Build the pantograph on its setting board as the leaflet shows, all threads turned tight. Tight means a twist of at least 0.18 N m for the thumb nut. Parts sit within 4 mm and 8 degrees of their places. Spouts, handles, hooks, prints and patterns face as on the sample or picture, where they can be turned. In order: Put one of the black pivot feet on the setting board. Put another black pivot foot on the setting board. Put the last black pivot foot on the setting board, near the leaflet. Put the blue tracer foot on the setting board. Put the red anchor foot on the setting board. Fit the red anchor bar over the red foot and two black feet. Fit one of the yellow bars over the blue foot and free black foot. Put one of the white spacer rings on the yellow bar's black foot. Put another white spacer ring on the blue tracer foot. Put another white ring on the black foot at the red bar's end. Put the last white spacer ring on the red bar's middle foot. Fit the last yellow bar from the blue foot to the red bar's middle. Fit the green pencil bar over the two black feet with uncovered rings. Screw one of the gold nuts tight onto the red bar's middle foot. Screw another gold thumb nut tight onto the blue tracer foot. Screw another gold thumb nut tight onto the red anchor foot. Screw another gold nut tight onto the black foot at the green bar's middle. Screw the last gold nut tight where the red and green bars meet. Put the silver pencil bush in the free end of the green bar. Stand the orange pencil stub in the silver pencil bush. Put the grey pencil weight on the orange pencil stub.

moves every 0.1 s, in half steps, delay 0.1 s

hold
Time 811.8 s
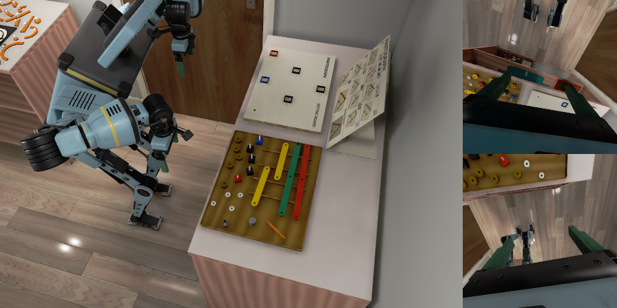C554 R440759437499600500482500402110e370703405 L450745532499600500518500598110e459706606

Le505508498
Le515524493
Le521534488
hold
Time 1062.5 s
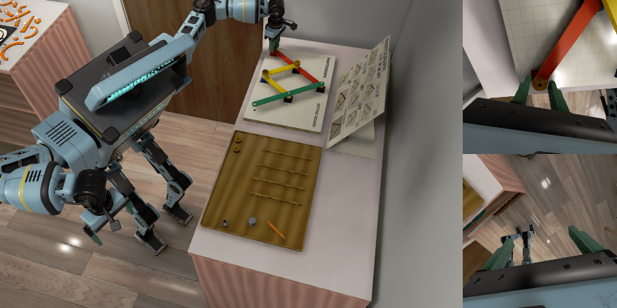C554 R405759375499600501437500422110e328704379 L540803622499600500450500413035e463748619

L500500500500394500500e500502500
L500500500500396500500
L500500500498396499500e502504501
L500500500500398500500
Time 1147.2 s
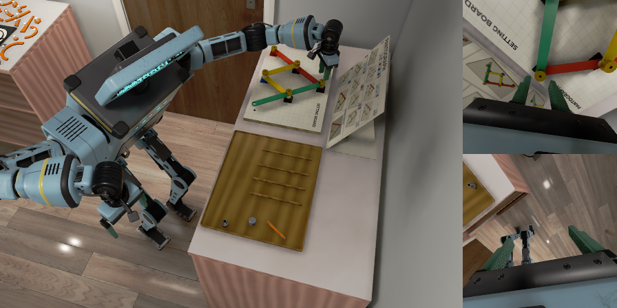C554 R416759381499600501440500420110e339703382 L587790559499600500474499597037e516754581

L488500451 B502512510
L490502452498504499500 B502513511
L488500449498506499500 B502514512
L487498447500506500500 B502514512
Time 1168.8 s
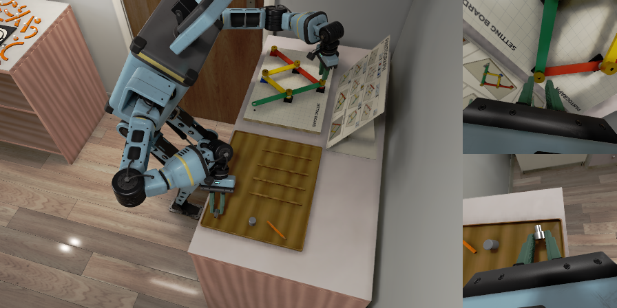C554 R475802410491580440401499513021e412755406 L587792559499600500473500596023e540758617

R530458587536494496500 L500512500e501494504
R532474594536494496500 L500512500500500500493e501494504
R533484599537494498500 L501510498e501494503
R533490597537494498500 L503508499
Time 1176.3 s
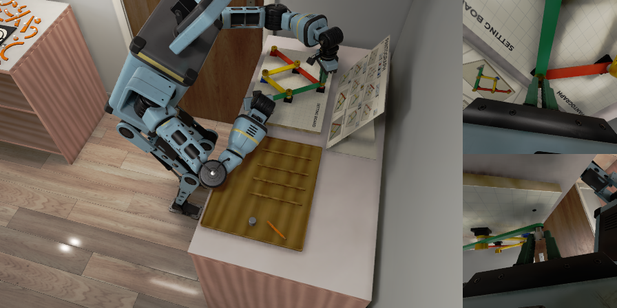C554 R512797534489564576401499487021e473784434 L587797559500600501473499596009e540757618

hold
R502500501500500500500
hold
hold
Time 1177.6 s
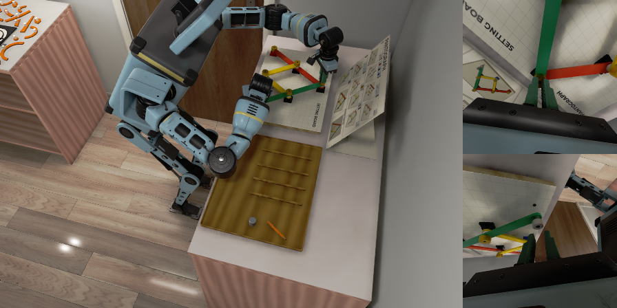C554 R512790533493583555401500487019e483769438 L587797559499600501473499596009e540757618

R503508499462500495500
R502510501463500495496
R502510501463500495500
R501508498462500495500
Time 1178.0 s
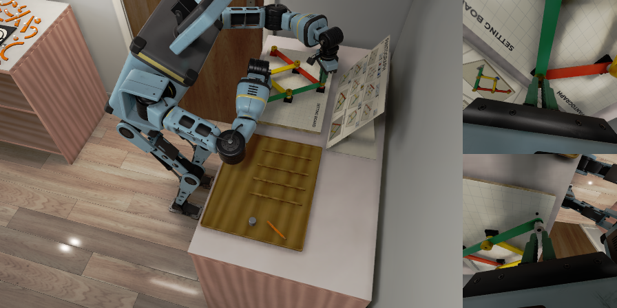C554 R513791533496596529401500487010e491759446 L587797559499600501473499596009e540757618

R501508498465500496500
R502508501472500496500
R502506501482500498500
R502502501492500499503
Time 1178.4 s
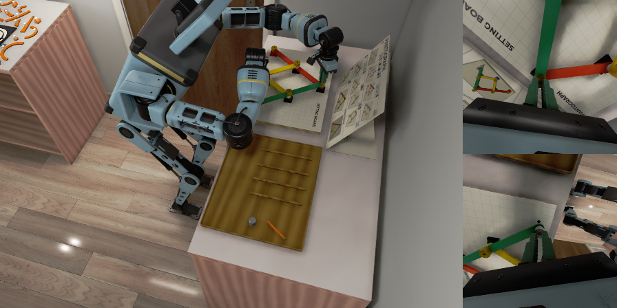C554 R513793533499600504401500487010e497752456 L587797559499600501473499596009e540757618

hold
hold
R503502499500500500496
hold
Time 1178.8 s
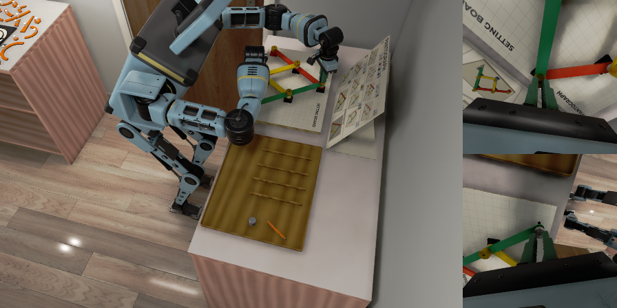C554 R513793533500600500401500487013e497751458 L587797559499600501473499596009e540757618

hold
R500500500
hold
hold
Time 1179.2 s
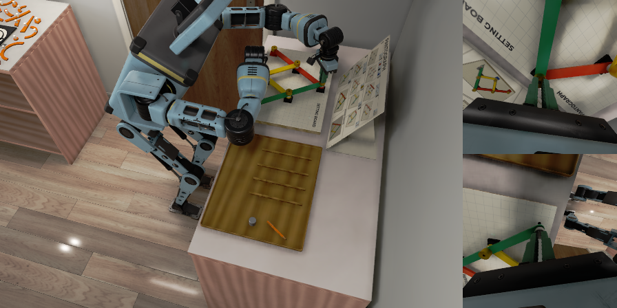C554 R513793533500600500401500487008e497751458 L587797559499600501473499596009e540757618

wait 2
R503508499
R503514499
R503514499
R503512499
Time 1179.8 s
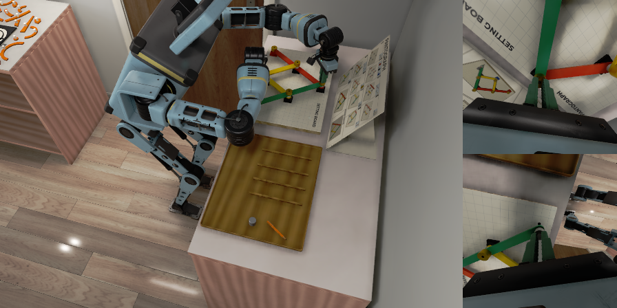C554 R513794532500600500401500487008e497751458 L587797559499600501473499596009e540757618

R503514499 L500520500
R503520499499500502500 L500524500
R503522499 L500530500499500502500
R503524499 L500532500
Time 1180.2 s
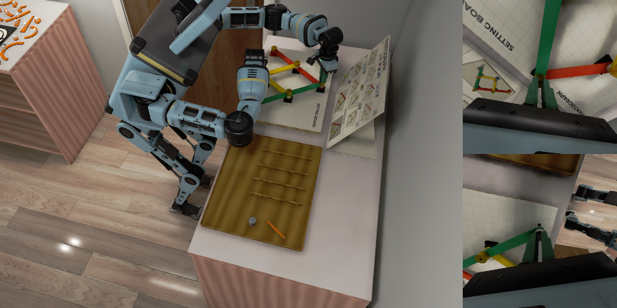C554 R513796532500600500401500487008e497753458 L587797559500600501473499596009e540757618

R503524499 L500534500
R503528499
hold
hold
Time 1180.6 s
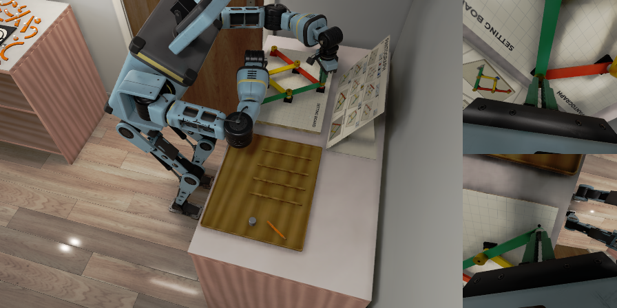C554 R513798532500600500401500487008e497754458 L587797559500600500473500596008e540757618

R503522499 L500528500
R503516499 L500522500
R503510499 L501516498
R503504499 L501510498
L500508500
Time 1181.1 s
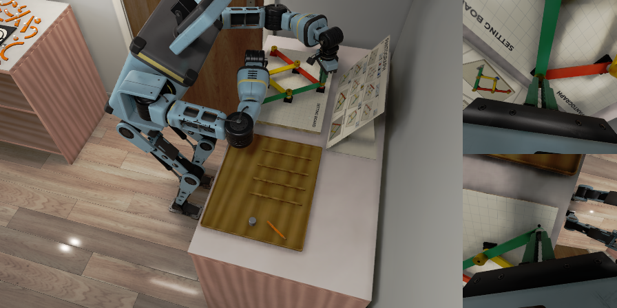C554 R513798532499600500401499487008e497754458 L587797559499600501473499596008e540757618

hold
hold
R502478494e499478497
R504456482498498499500e495452490
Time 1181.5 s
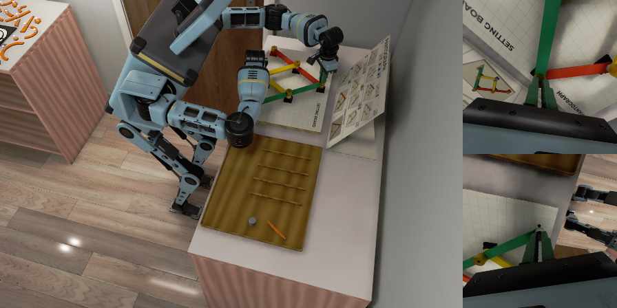C554 R513797532499600500401499487008e497754458 L587797559499600500473499596008e540757618

R507462445492492499500e481436464
R506484406485488499500e465446437
R508494388486488497500e457470430
R509498386484488497505
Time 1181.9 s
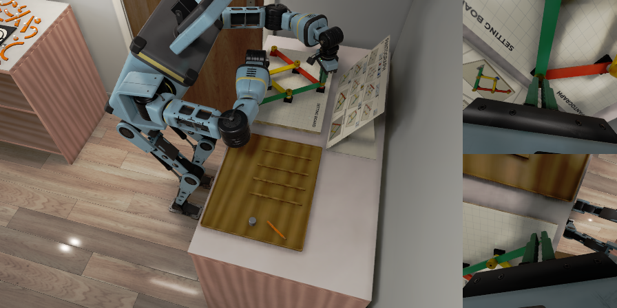C554 R514790518501600493402499481008e493742450 L587797559499600500473499596008e540757618

R508498388484486497500e451478436
R508500388484486497500e444468437
R509500384484488497500e441480439
R509500386484488497500e443494446
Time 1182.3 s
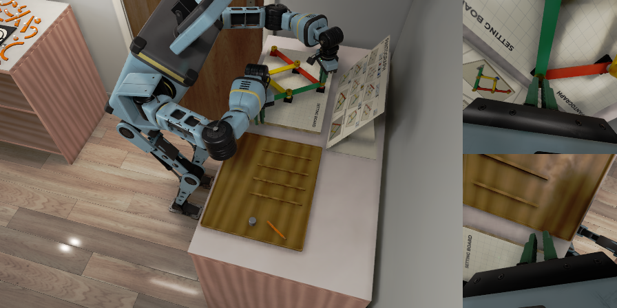C554 R516790493505598482404500472013e482738435 L587797559499600500473499596008e540757618

R509500386482488496500e440498447
R506500388483486494500
R508498388485486495500
R509500386485488495503
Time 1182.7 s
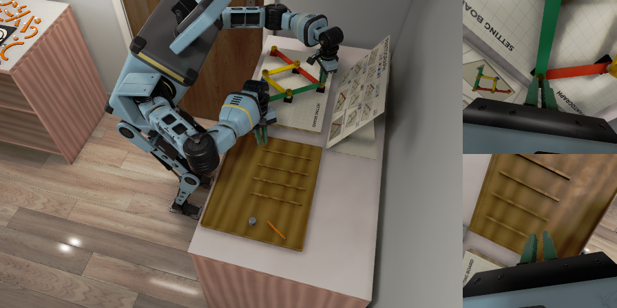C554 R517790468511595472407499462013e468737423 L587797559499600500473499596008e540757618

R509502386485488495500
R508500388486488493500e430508464
R508500388484488492500e430506469
R508500388484486492500e431508473
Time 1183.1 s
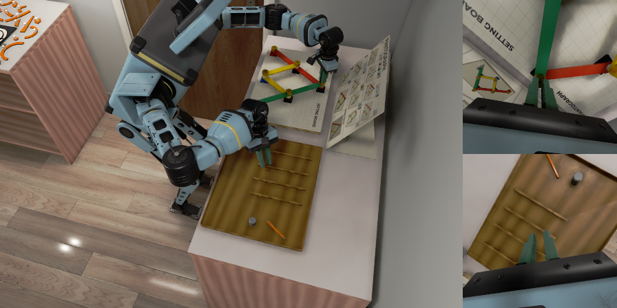C554 R519790444518591463411499454016e453740414 L587797559499600500473499596008e540757618

R508502388486486493500e432514476
R508504388486488491500e435516481
R507512390486488491503e440518485
R506524394486488491500e445520489
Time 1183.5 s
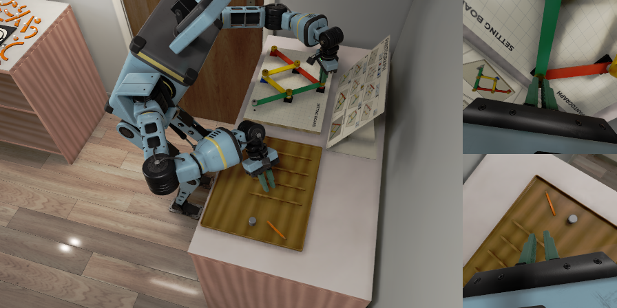C554 R521791419528585456416499445017e439742408 L587797559499600500473499596008e540757618

R507542403486488491500
R507556420488488492500
R506558449492490493500
R502550477493492495500
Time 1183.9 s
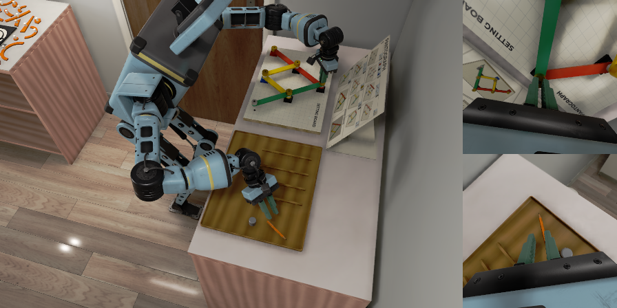C554 R522800400537579451421499438019e428747406 L587797559499600500473499596008e540757618

R501530496
R502514501499498497500
hold
R500504500
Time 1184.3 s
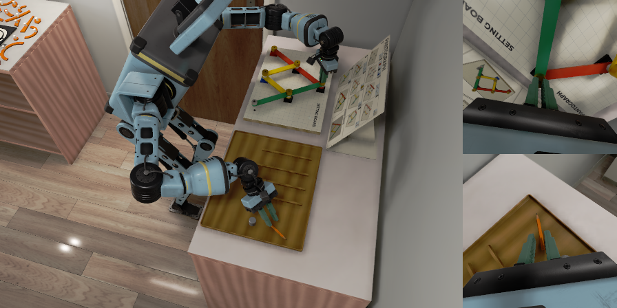C554 R522806398540577451423499436019e427750406 L587797559499600500473499596008e540757618

hold
hold
hold
R501520503
R501538503
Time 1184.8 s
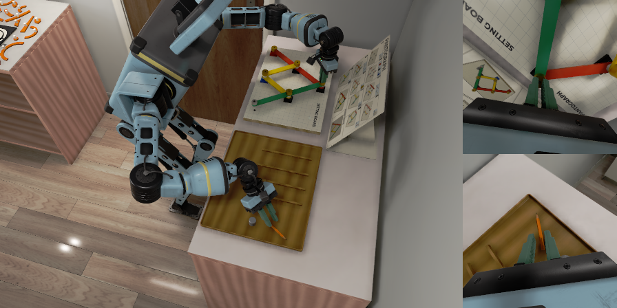C554 R522806398540577451423499436019e426750406 L587797559499600500473499596008e540757618

R502534501
R502518501
R502508501
R500504500
